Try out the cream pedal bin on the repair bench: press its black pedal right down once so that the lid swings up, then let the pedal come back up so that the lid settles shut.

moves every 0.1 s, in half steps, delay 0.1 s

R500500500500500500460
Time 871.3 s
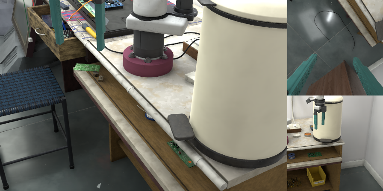C532 R469574415500600500596500473080

R516508500500496497460
R540522498499492492460
R567536496500486484460
R587546497499482479460
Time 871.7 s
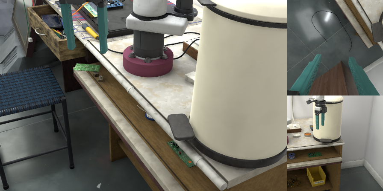C532 R476578415506600500598495479046

R596554497499480476460
R599558497499480476469
R598560498499478476500
R595562499499478476500
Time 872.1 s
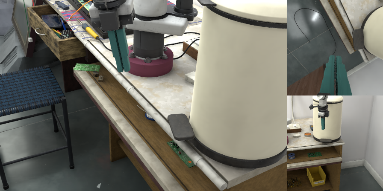C532 R497590415521598502598479493000

R594564500499480476500
R591568501497480475500
R582568503497480475500
R569564503499482479500
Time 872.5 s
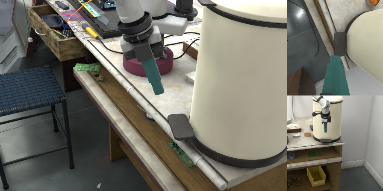C532 R515604415537593506593463508000

R552552502498486483500
R533540503497490488500
R519526502
R507510501498498496500
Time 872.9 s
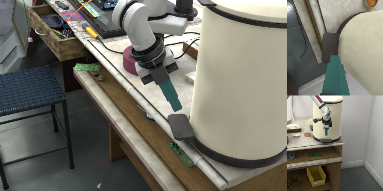C532 R523613416544589508588455515000

R502502501
hold
hold
R503508502
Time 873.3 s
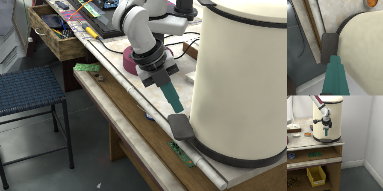C532 R523614416545589508588455516000

R511522506
R514534508
R509542507
R506542505
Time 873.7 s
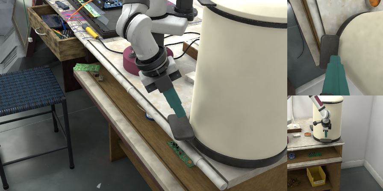C532 R526620417545589508588454516000

R503536500
R500530500
R500526500
R500532500
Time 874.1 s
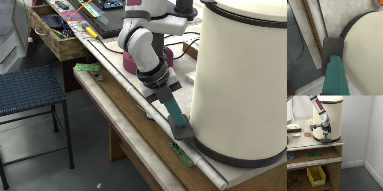C532 R526626417545589508587454516000

R500534500
R500534500
R500532500
R500526500
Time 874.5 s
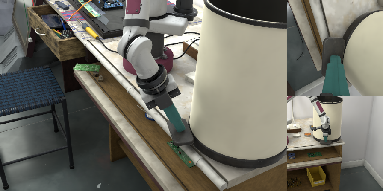C532 R526630417546589508587454516000

R500520500
R500514500
hold
hold
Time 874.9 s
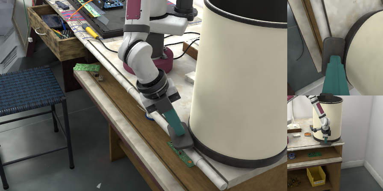C532 R526632417545589508587454516000

hold
R497500500
R497492500
R500480500
R500470500
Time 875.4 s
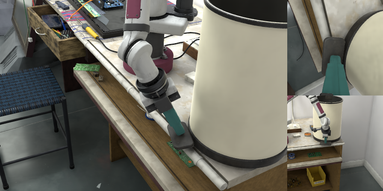C532 R526631417545589508588454516000

R500464500
R500462500
R496458499
R488452499502500501540
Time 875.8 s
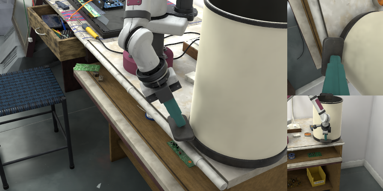C532 R526623417545589508588455516000

R475442496500500500540
R465434493501500498540
R455430492501500498540
R449434493502498501540
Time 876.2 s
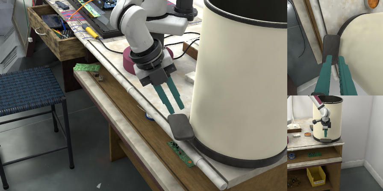C532 R520610416545589508588454515028

R448442492502498501540
R449450490500500500531
R458462492
R468472495
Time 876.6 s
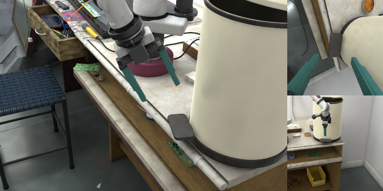C532 R509598415545589507588455516080

R482486496
hold
R500500500
hold
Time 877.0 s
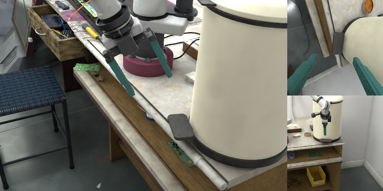C532 R506596414545589508588455516080

R500500500
hold
hold
hold
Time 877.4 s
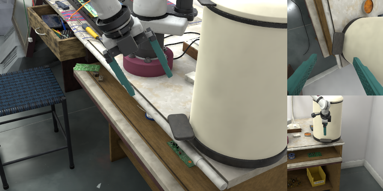C532 R506595414545589508588455516080

hold
hold
hold
hold
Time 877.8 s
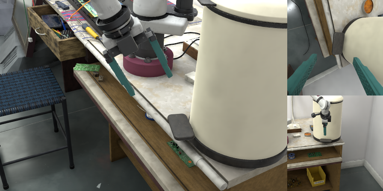C532 R506595414545589508588455516080

done
